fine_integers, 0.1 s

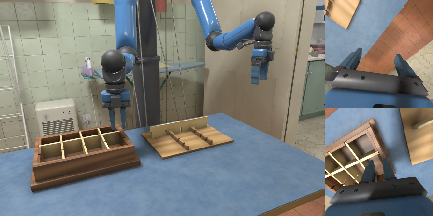R 406 -451 926, 0 -1 -100, 46 89 -1, 26. L 575 111 1037, 0 0 -100, -28 96 0, 94. Camera 1163 -796 1252, -77 55 -31, 59 81 -3
40563,-45094,92577,-7363,-30530,111,2587,57519,11130,103688,-4393,31098,19,9400

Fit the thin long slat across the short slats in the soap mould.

40935,-41573,92551,-9716,-29858,-51,2587,57519,11114,103689,-4393,31097,12,9400
